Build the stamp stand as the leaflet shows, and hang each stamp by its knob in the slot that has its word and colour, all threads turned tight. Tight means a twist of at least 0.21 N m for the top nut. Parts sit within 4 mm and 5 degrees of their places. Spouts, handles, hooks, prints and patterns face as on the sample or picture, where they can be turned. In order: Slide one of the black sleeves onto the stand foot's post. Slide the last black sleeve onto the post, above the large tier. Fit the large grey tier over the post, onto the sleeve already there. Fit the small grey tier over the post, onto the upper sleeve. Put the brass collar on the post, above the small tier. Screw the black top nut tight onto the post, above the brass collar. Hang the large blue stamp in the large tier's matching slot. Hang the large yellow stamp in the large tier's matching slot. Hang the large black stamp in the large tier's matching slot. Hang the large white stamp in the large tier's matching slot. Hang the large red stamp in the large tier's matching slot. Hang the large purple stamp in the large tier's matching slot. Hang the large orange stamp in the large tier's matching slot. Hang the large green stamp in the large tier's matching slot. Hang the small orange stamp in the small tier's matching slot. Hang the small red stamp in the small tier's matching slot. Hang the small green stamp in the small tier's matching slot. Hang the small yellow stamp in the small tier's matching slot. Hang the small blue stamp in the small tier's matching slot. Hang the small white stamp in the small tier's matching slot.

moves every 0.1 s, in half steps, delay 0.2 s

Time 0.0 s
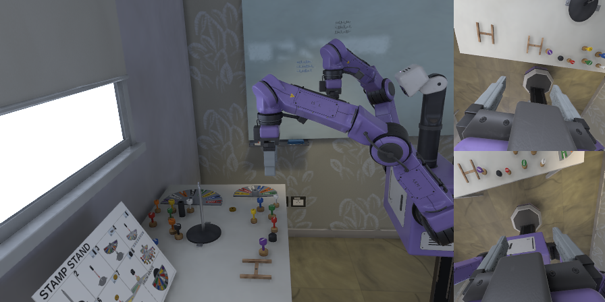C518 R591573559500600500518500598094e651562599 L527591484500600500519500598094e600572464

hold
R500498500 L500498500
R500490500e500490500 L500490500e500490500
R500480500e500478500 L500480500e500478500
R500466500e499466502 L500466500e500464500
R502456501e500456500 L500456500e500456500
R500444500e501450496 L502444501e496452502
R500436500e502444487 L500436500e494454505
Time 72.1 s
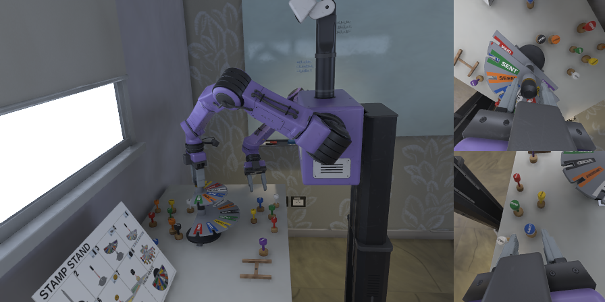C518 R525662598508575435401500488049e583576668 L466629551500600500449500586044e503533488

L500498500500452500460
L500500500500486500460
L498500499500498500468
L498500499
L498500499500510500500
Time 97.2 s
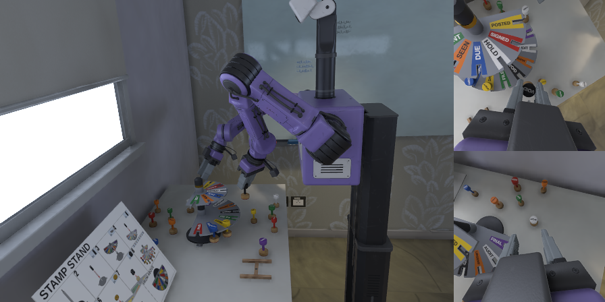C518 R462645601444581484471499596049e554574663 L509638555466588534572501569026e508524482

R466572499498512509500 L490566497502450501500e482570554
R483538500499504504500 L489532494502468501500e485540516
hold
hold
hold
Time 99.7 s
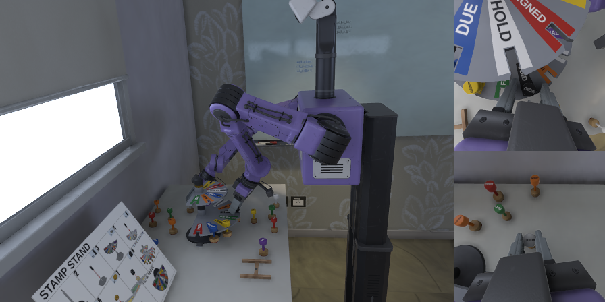C518 R445670599435576492487500599026e539590651 L497659554456588521543500590049e499544496

R507392498 L515386454500456503500
R508394496 L490366447500448503500e548398443
R507420498 L462368451501452506500e546412427
R504456498 L447398465500464503500
R498482499 L447434475499474502500
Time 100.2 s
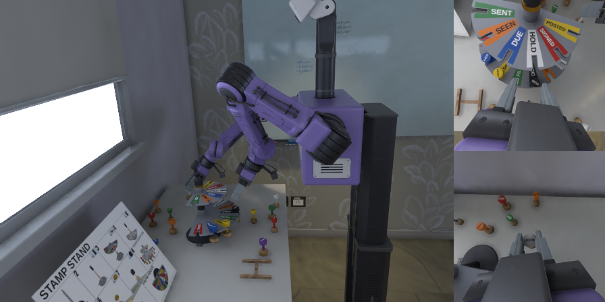C518 R447652598435575492487500599026e541582655 L499639547452587510522500598049e505530490

L464468488500484500500
hold
hold
hold
hold
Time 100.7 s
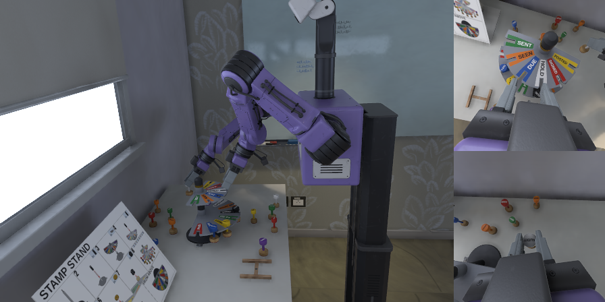C518 R447649598435576492487500599026e542580656 L491628542450586503506500600049e510522481

B500500499
B501500492
B504500479
B507500462
R501502506 B509500447
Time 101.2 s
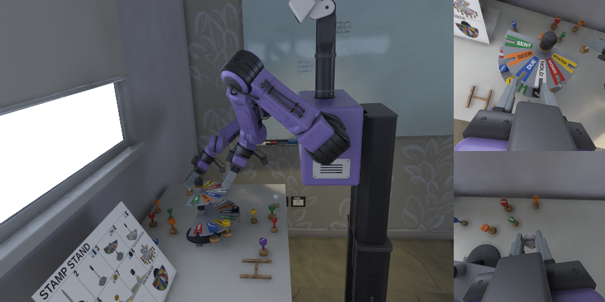C518 R447648600435576493489500599026e542580656 L491628543449586504507500600049e510522481

L499500504 B511499436
B512499427
B513499423
R502498501 B513499422
B513499425
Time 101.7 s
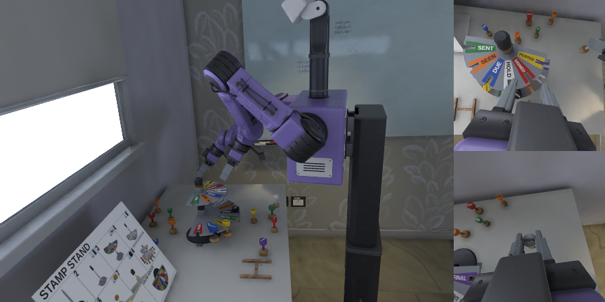C518 R459649629435576506509500600026e561580664 L490628565451586514528500596049e497522498

L500500500 B512499431
B510499441
R500500497 B508500454
B505500469
R499498494 B503500484
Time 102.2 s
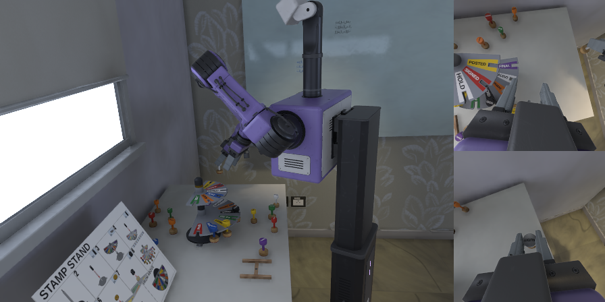C518 R481649660438576521532500595026e589579668 L495628590456586525550501587049e486522524

R496498495 L499500494
L498500496
hold
hold
hold
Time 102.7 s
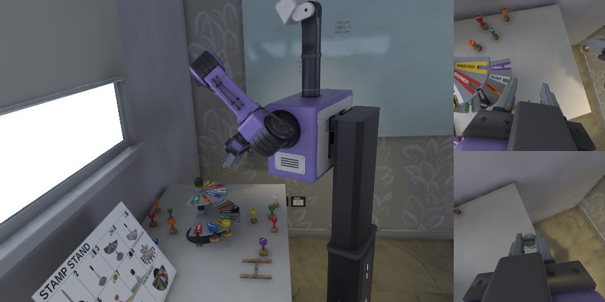C518 R484649663439576524536500593026e595580668 L496628593457586527553500585049e484522530

R503502482 L483502500
R503504460500498500500 L460506497500498497500
R506508416500494500500 L418510496496492495500
R507510382500490500500 L385516493496488492500e443530452
R511512353500488500500 L357522490496482492500e439540448
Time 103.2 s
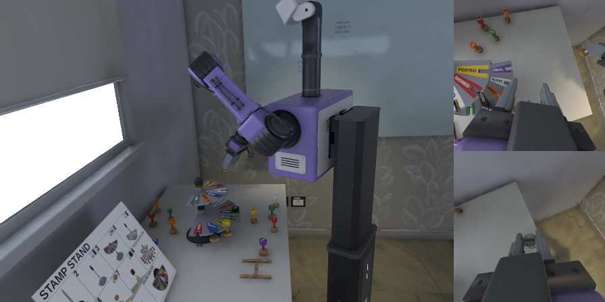C518 R485649660439576523536500593026e595580668 L493628593457587526553500585049e483523529

R514514342500486500500 L346528488498478493500e442544451
R515514338500484500500 L344536484498470499500e456544469
R515514338500484500500 L345546480500460503500e466544489
R515512338500484500500 L351558472503448510500e475546513
R514514340500484500500 L357570464504438515500e482550537
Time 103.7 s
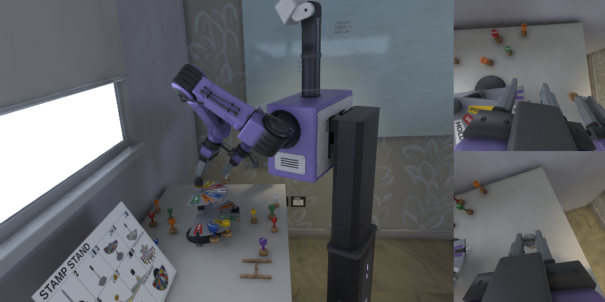C518 R488652624437575517525500597026e585586666 L458635591457589516535500594049e469533519

R513514344500484500500 L366582451502428524500e492558560
R513514354498486499500 L377590444501428531500e498568572
R511510386498490499500 L385588440500446530500e494574558
R508506420499492502500 L394580445499472527500e487570530
R504504458499496502500 L414560455500494517500
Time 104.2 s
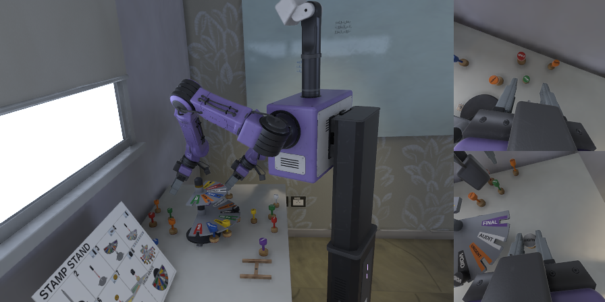C518 R490655594435576510516500599026e571593659 L431651581443582494491501600049e467543527

L440542470500508510500
R501500496 L470518487
L488506496500506503500
hold
hold
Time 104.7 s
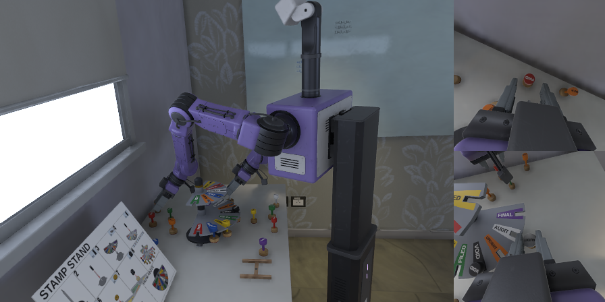C518 R491656586435575508513500599026e566597654 L416662574435576491487500599049e464553529

hold
hold
hold
R488500483 L488518499
R475504466 L474534498
R465510451e457520457 L461550495
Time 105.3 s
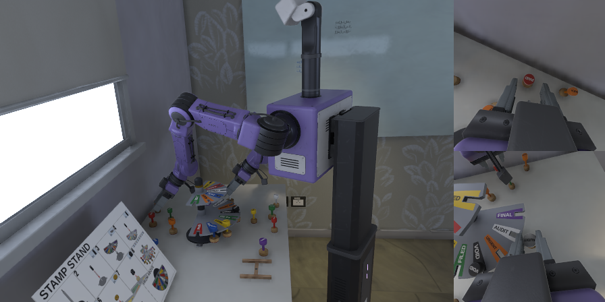C518 R491655586435575508513500599026e566597654 L416662574435575492487500599049e464553529

R463514452e460520457 L459548494
R474514465e473518467 L471534495
R488512483 L488514499500500500460
L499500502500500500460
R503504500500500500500 L504498501500500500460
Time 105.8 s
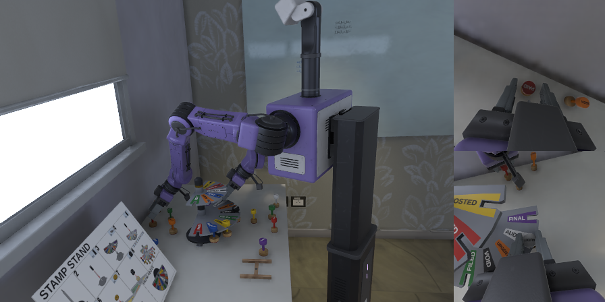C518 R484658578435576509513500599026e558601646 L408671573435576491487500599049e463562530

L502500501500500500490
R498502499501500498523 L498500499500500500490
L498500499500500500490
hold
R502498501
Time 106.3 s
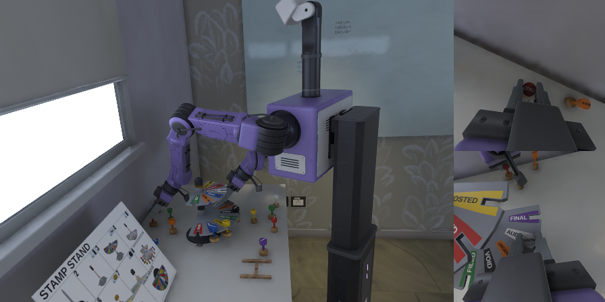C518 R484659577435576509513500599035e558601646 L409671573435576491487500599026e463562530

L502496501
L500482500
R503498500 L500460500
R511486498 L502420501500504500500e500436470
R526472492500496500500 L504382505500508500500e503414457
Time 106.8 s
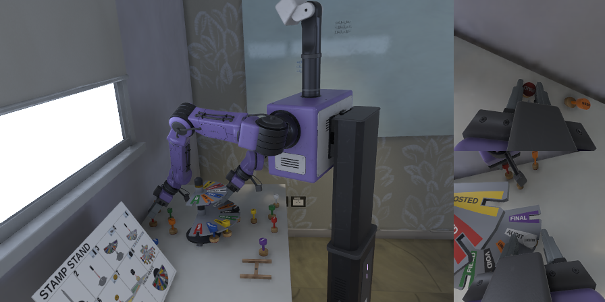C518 R484659577435576509513500599049e557601646 L409670573435575491487500599026e463562530

R551454473499476494500 L507354510500516500500e509396439
R570446448500448490500 L511342516500526500500e516394429
R577450415502416484500e504442531 L519340522500542500500e521398413
R574464386504390485500e491440516 L525340527500558500500e523408394
R565486361503376490500e472452494 L534348528500580500500e522426366
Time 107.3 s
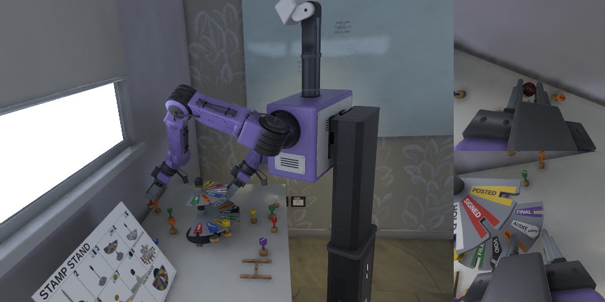C518 R493651572437578497495500600049e559594651 L410642575434576499498500600026e465539517

R556504350500372497500e457466475 L543358525500596500500e522454346
R554520355495382504500e452484461 L549392512500602500500e515486341
R555530371491394506500e451492455 L548426496500600500500e512516348
R559538386489404504500e451498448 L548460476500594500500e507546355
R560544398488410503500e450504440 L548488453500590500500e503598344
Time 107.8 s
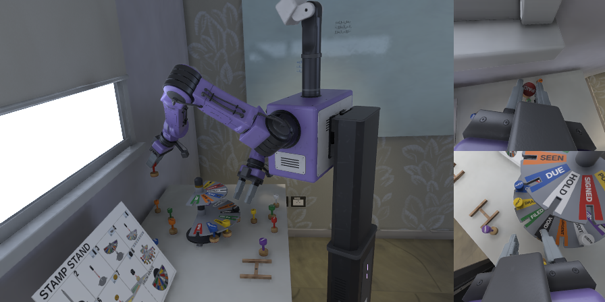C518 R505649546461581456425500566049e553588648 L417614580444576533551500586026e469529492

R560548405489414502500e454516432 L552512431501588498500e506650336
R549544419492426501500e462528434 L553534404501586498500e522684339
R534538435494440501500e475538441 L553552380501584498500
R520524460497462500500 L554564365501578498500
L557570362501572498500
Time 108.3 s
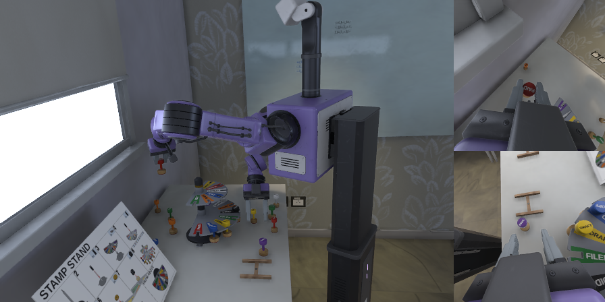C518 R519660522500576435400500500049e542591632 L429612566481576562596500529026e472560452

L556572364500566500500
L554576363500562500500
L554580360498558499500
L555582358498556499500
L561586363498556499500
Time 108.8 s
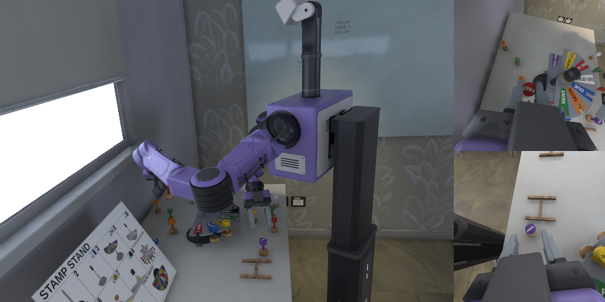C518 R521662519508576435401500488049e541593630 L439625539511575565598501482026e488588440

R500500500 L569590372497558500500
L580592395497556500500e551522489
L590592425498554499500e542522494
L580578460498542499500e531520499
L566558490498530499500e517514500
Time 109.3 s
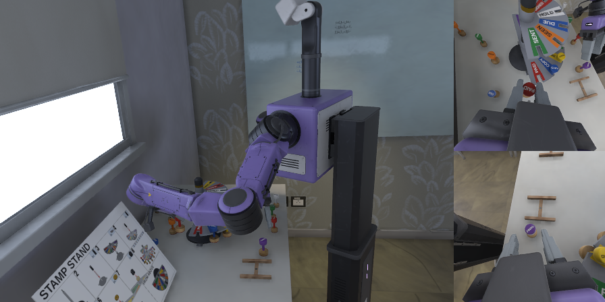C518 R520662519508576435401500488049e541593630 L453644511536575555583501444026e503598435

L539530505497516500500e506508502
L520514507
hold
hold
hold
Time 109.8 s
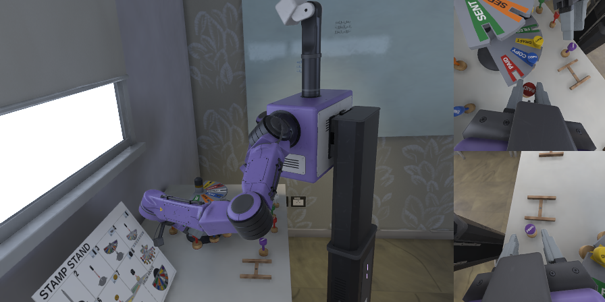C518 R520662519508576435401500488049e541593630 L465655507547576545569500427026e508601435

hold
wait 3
R502516484500498500500 L500502520
R501534468 L499504542
R504548455498498499500 L498510559
R503546457 L498514559
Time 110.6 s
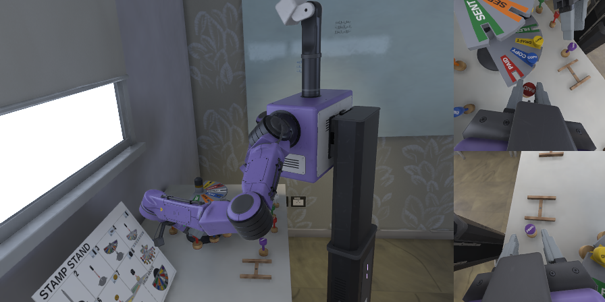C518 R520662518508576435401500488049e541594629 L465656508547576545569500428026e507601435

R503532472 L500514543
R502514487499500502460 L502510524
R501502498499500502460 L501506508
R500498500499500502463
R500500500
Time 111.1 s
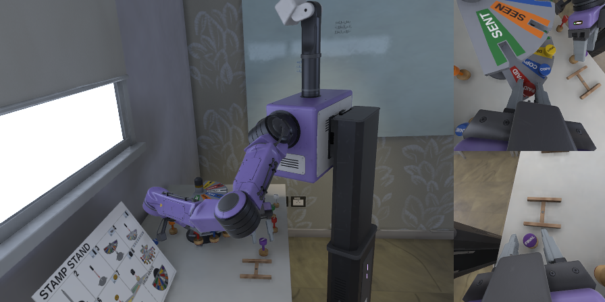C518 R521671511509575435401501487037e540599621 L465658518548576545569500427026e500601438

L499502502500500500523
hold
hold
hold
R499498502
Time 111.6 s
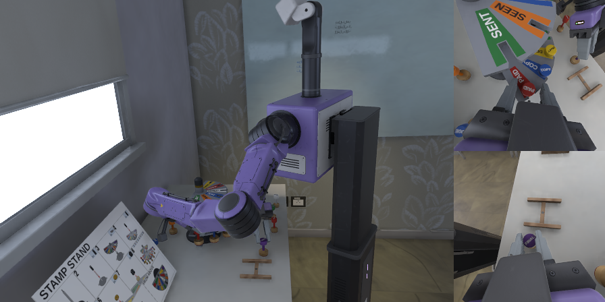C518 R521670510509575434401500487026e540599621 L465658518547576545569500428049e500601438

R499484502e499494504 L502502501
R499468504e497484510 L500500500
R496448525500502500500e501470531 L495490494e500500500
R493440552501504498500e509458554 L484474485500502500500e496492499
R487440590501508498500e529454585 L469444474498508503500e481472495
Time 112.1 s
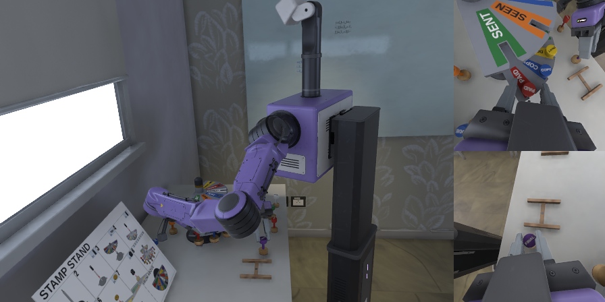C518 R521668511509575434401500487026e540598622 L465658519547576545569500428049e500601438

R482446620501512498500e547456603 L457416467492520507500e462450497
R476456640500514500500e567462614 L452396474488540516500
R475464649500514500500e581468609 L452394491485562524500
R471474651498514499500e589478598 L457414520485580526500
R468478649498516499500e593480586 L462442544488588526500e374314577
